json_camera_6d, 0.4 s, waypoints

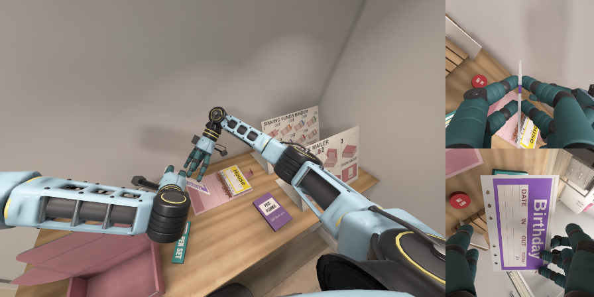R -112 82 547, -46 89 -5, 31 11 -94, 112, tips 19 -66 131, 19 66 131, -19 66 131, -19 -66 131. L -167 96 479, -32 -12 94, 46 -89 4, 0, tips 18 7 130, 19 -7 131, -19 -7 130, -19 7 130. Base. Camera 1485, 0 -73 -68
{"right": {"position": [-0.112, 0.082, 0.547], "rotation": [0.833, 0.446, 0.328, 0.311, 0.112, -0.944], "gripper": 0.112, "thumb": [0.019, -0.066, 0.131], "index": [0.019, 0.066, 0.131], "middle": [-0.019, 0.066, 0.131], "ring": [-0.019, -0.066, 0.131]}, "left": {"position": [-0.167, 0.096, 0.479], "rotation": [-0.832, -0.442, -0.335, 0.455, -0.889, 0.042], "gripper": 0.000, "thumb": [0.018, 0.007, 0.130], "index": [0.019, -0.007, 0.131], "middle": [-0.019, -0.007, 0.130], "ring": [-0.019, 0.007, 0.130]}, "base": [0.000, 0.000, 0.000]}

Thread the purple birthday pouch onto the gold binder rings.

{"right": {"position": [-0.128, 0.114, 0.544], "rotation": [0.833, 0.449, 0.325, 0.310, 0.109, -0.945], "gripper": 0.112, "thumb": [0.019, -0.066, 0.131], "index": [0.019, 0.066, 0.131], "middle": [-0.019, 0.066, 0.131], "ring": [-0.019, -0.066, 0.131]}, "left": {"position": [-0.167, 0.096, 0.479], "rotation": [-0.832, -0.442, -0.335, 0.456, -0.889, 0.042], "gripper": 0.000, "thumb": [0.018, -0.004, 0.125], "index": [0.019, 0.012, 0.120], "middle": [-0.019, 0.010, 0.120], "ring": [-0.019, -0.010, 0.121]}, "base": [0.000, 0.000, 0.000]}
